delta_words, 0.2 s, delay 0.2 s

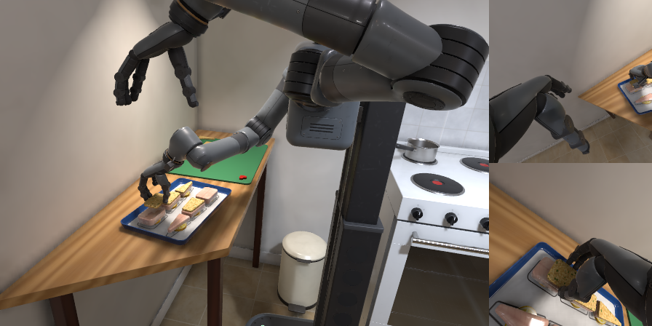R -255 527 917, 2 100 0, -94 2 33, 47, tips 17 14 124, 26 77 125, 6 77 124, -13 42 58. L -146 139 603, 1 100 0, 99 -1 -15, 96, tips 17 13 122, 29 -106 123, 6 -107 125, -18 -107 121. Base. Camera 603, 2 40 92, 100 -5 0

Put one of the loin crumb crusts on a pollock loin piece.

R left 13 down 26 near 18 cw 1 close 15t501507499i500497500m500498500r500500500 L right 1 tipaway 0 B500500500
